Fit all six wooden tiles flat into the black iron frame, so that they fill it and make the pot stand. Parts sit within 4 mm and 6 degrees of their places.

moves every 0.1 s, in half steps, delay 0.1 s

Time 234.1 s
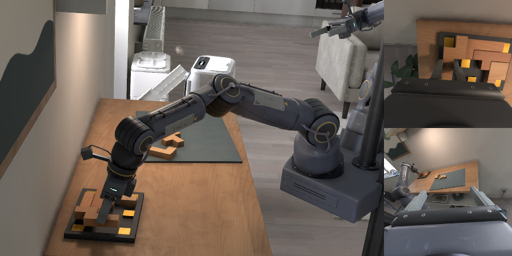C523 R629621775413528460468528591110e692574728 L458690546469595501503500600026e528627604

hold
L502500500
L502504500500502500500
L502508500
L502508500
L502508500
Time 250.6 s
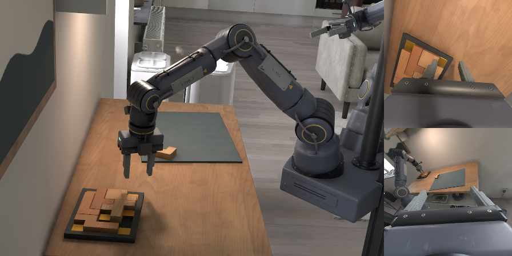C523 R629621776412528460468528591110e692574728 L477684595495599510592501540060e538597633

L531496594508466503500
L531496592508466503500
L531498592507466505500
L531498594507466505500
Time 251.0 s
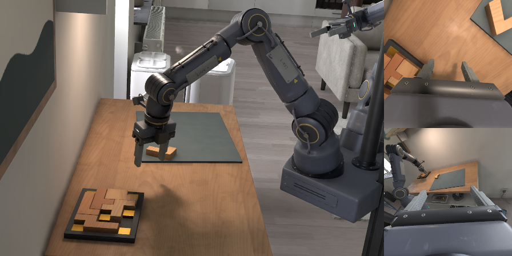C523 R629621775413528460468528591110e692574728 L484684616489598514579500562069e549588643

L529498592507468505500
L529498592505468507500
L530498590505466507500
L530498590505466507500
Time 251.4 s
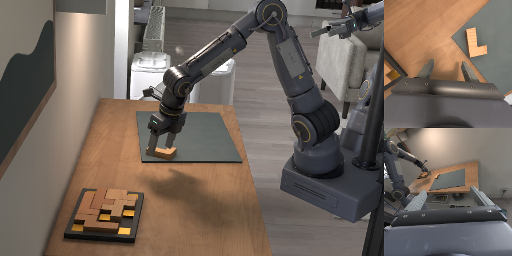C523 R630621776412528460468528591110e692574728 L490684636480597514561500579069e561581650

L525500581505470507500e545494558
L523504571503474505500e537500557
L516510547504482503500e524504538
L510516526502490502500e507506521
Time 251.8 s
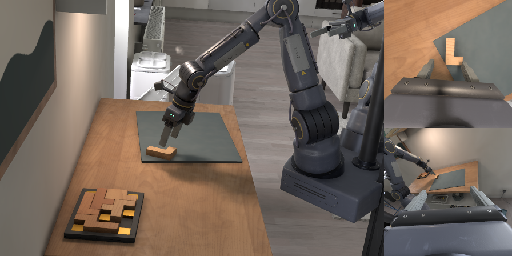C523 R630621776412528460468528591110e692574728 L495684654473595512541500591069e571579661

L505516509
L502510502
L500506500
hold
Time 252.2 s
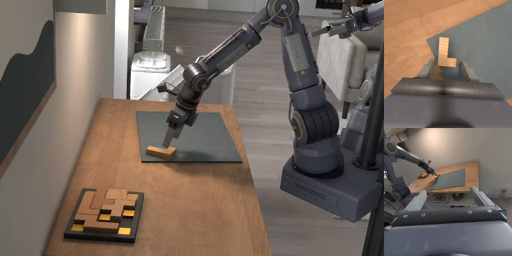C523 R630621776412528460468528591110e692574728 L496687657471595511537500593069e571580664

hold
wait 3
L501500496
hold
hold
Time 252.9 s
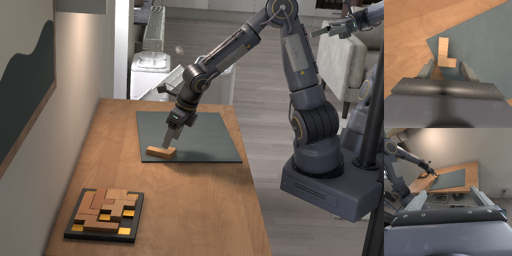C523 R630621776412528460468528591110e692574728 L496687657471595511537500593069e571580664

hold
L500504498
L501512496
L501520496
L501524496
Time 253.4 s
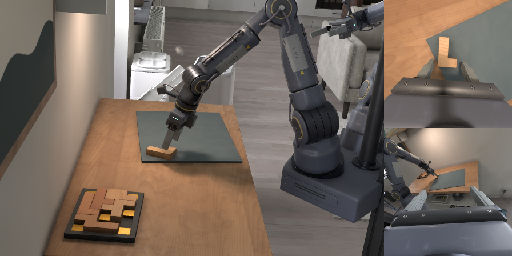C523 R630621776412528460468528591110e692574728 L496689657471595511537500593069e570581664

L501524496
L500522498
L500514500
L500508498
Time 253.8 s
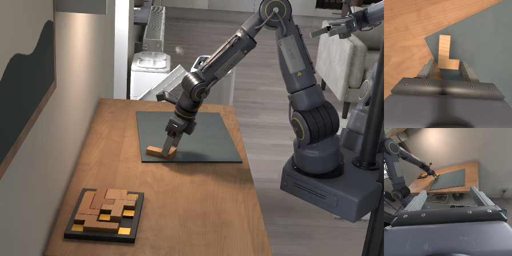C523 R630621776412528460468528591110e692574728 L496694657471595511537500593069e566582664

hold
hold
L502498500
L502498500502500500473
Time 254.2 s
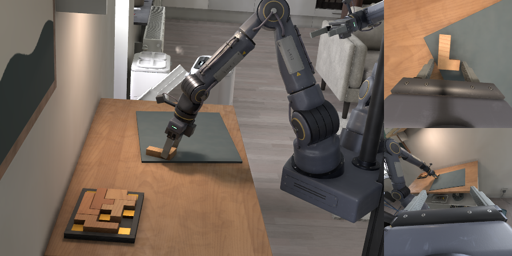C523 R630621776412528460468528591110e692574728 L496695656471595511537500593069e565583663

hold
hold
hold
hold
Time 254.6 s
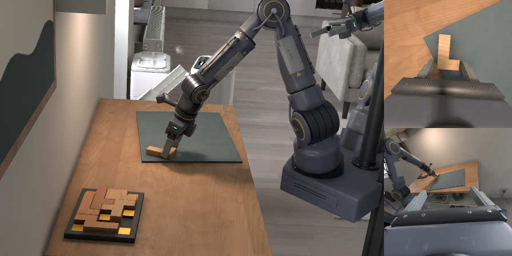C523 R630621776412528460468528591110e692574728 L496695657471595512537499593064e565583663

hold
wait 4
L500492498
L500482498
L501464496
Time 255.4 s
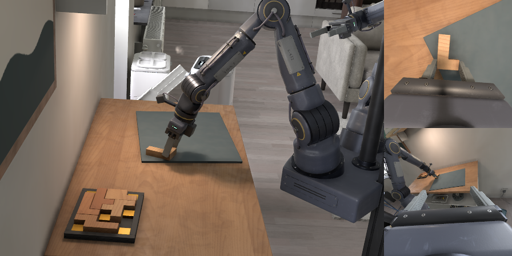C523 R630621776412528460468528591110e692574728 L496695657471595512537499593053e565582663

L499452492500498500500
L496456475500496500500
L491466456500496500500
L483482430500494500500
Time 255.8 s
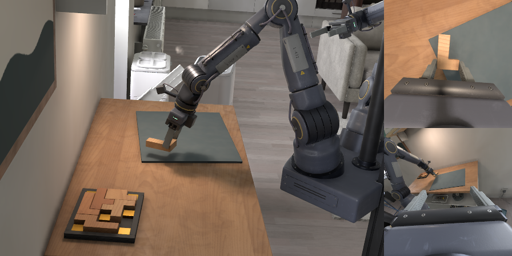C523 R630621776412528460468528591110e692574728 L496686654471595512536500593053e570580662

L480494412500492500500
L478500401500490500500
L478498401498490500500
L478498399498490502500
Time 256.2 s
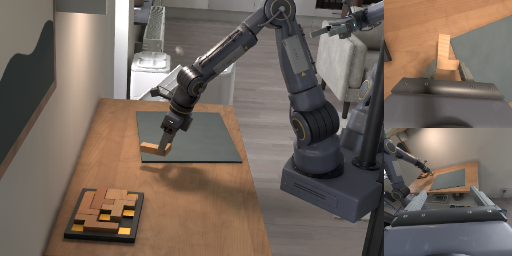C523 R630621776412528460468528591110e692574728 L492684638471595510531499595053e566580655

L478498401500490502500
L478500401500490500500
L476500399500490500500
L478498403500490500500
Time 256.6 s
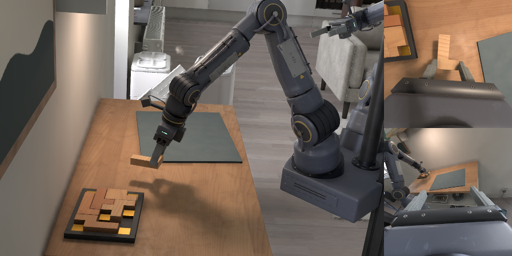C523 R630621776412528460468528591110e692574728 L486684616470595507523500597053e557583647

L478498401500490502500
L480498403500490502500
L480498399500490500500
L478498399500490500500
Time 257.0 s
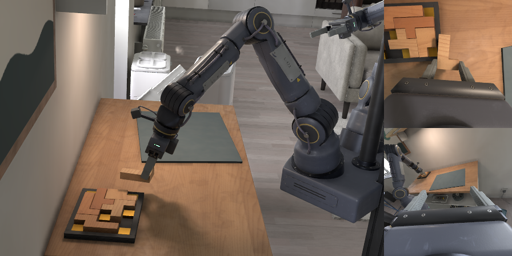C523 R630621776412528460468528591110e692574728 L481684595469595505516500599053e548589639

L478498401500490502500
L478498401500490502500
L480498403500492500500
L482498410500492500500
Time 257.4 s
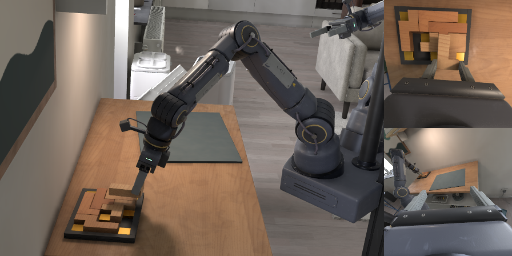C523 R629621775413528460468528591110e692574728 L476684574469595503509500600053e539598629

L485500418500492502500
L489502445498494502500
L493504468
L498510486
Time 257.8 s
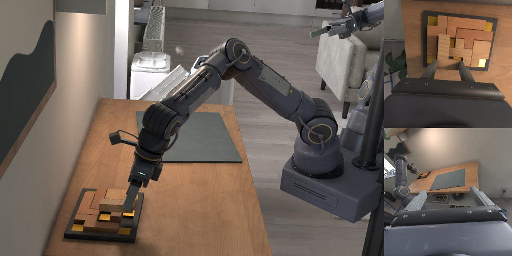C523 R629621775413528460468528591110e692574728 L473685557469595502504500600053e533607618

L501514494
L502514500
L502510502
L502508500
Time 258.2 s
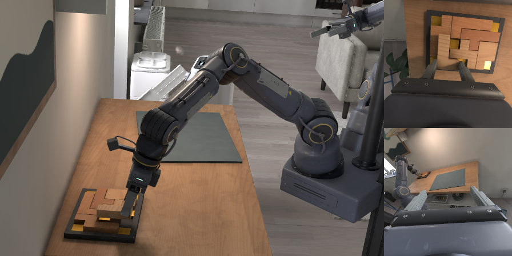C523 R629621775413528460468528591110e692574728 L472688555469595501503500600053e532609617

L502506500e493508503
hold
hold
hold
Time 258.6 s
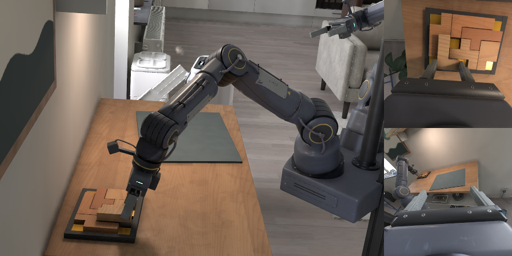C523 R629621775413528460468528591110e692574728 L472690555469595501504500600053e531611617

hold
hold
L504496501
hold
hold
L502498500
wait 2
L502500502
L500502502500498500500
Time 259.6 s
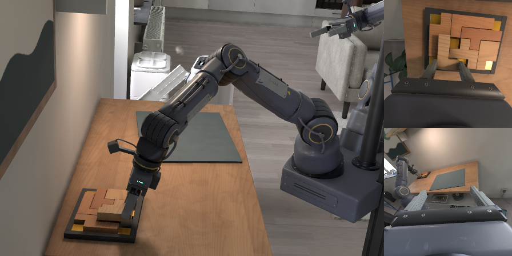C523 R629621775413528460468528591110e692574728 L472689556469595501504500600053e531610618

L500504500
L502504500
L502506500
L502508500
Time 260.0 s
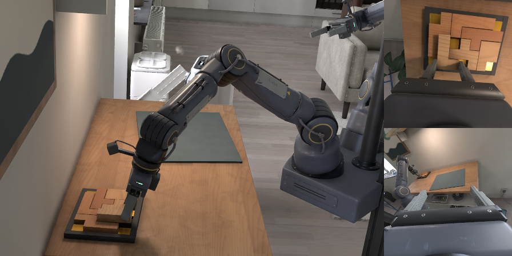C523 R629621775413528460468528591110e692574728 L472690556470595501503500600053e531611618

L502508498
L502508498
L502508498
L502506500
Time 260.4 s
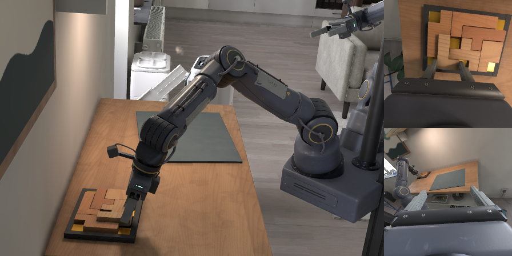C523 R629621775413528460468528591110e692574728 L472693556469595501503500600053e530612618

L502506500
L502508500
L502508500
L502506500
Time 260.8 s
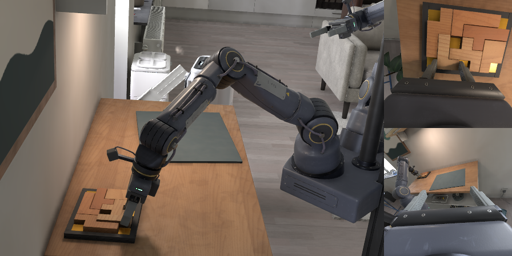C523 R629621775413528460468528591110e692574728 L472695556469595500503500600053e530613617

hold
hold
L502502500500500500510
L502502500500500500507
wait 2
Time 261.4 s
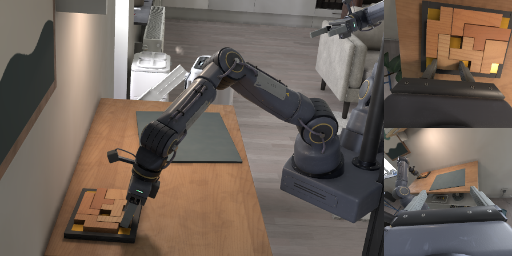C523 R630621775412528460468528591110e692574728 L472695556469595501502500600053e530613617

hold
hold
L502494498
L502488498
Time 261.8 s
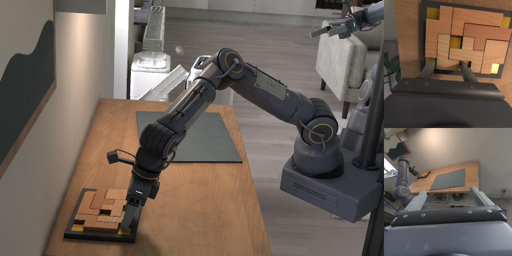C523 R629621775413528460468528591110e692574728 L472696556469595501503500600063e530613617

L504474501
L504456501
L514438502
L525426506
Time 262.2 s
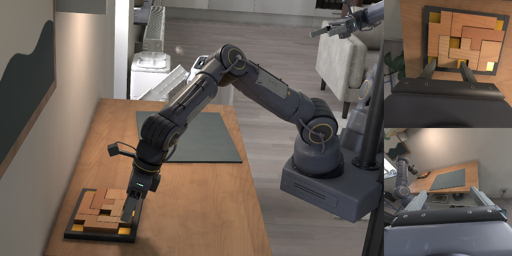C523 R629621775413528460468528591110e692574728 L472689556469595501503500600060e531611618

L542422513
L556420517
L566428519e553436525
L568446519e553444523
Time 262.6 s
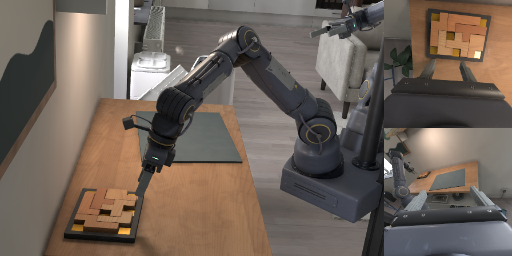C523 R629621775412528460468528591110e692574728 L482673559469595500502501600060e539598621

L568466519e554448517
L570484520e555452513
L566496517
L558498516
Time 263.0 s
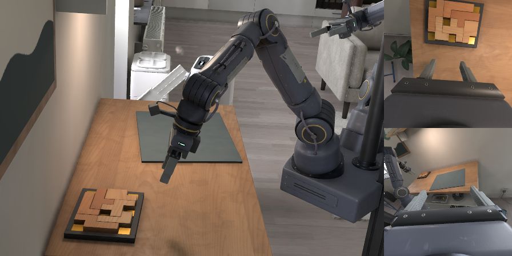C523 R630621775412528460468528591110e692574728 L496667563469595500502500600060e551587626

L543498511
L527500509
L512500504
hold
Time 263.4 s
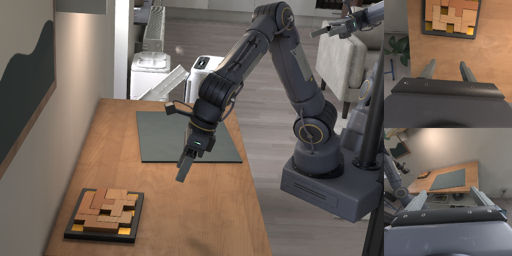C523 R630621775412528460468528591110e692574728 L504667565469595500502500600060e560581626

hold
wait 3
L500500498
hold
hold
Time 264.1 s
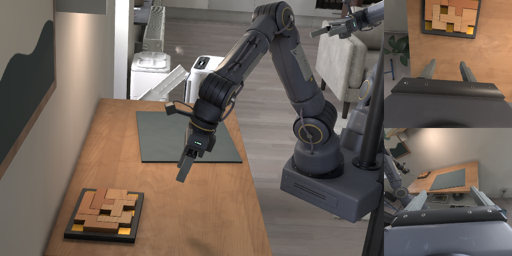C523 R630621775412528460468528591110e692574728 L504667565469595501502500600060e560581626

hold
hold
hold
hold
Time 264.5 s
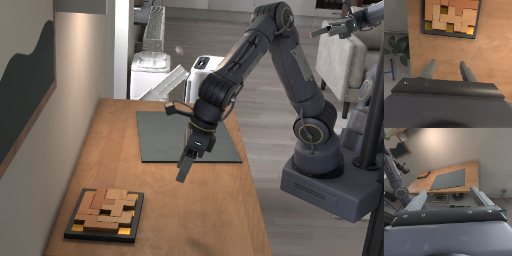C523 R630621775412528460468528591110e692574728 L504667565469595501503500600060e560581626

hold
hold
hold
hold
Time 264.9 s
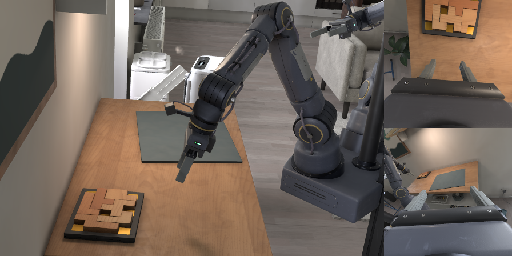C523 R630621775412528460468528591110e692574728 L504667565469595501503500600060e560581626

done
